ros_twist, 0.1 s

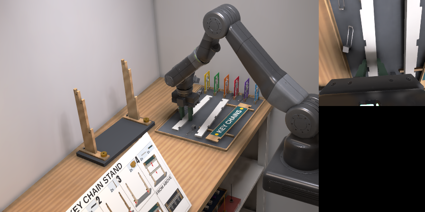R 613 -151 20, 0 0 -100, -100 4 0, 29. Base. Camera -242 1352 1107, 47 -72 -51, -86 -51 -8

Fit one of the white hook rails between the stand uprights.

twist: {linear: {x: 0.016, y: 0.030, z: 0.080}, angular: {x: 0.07, y: -0.17, z: 0.00}}
gripper: {position: 0.000}
cmd_vel: {linear: {x: 0.000, y: 0.000}, angular: {z: 0.00}}
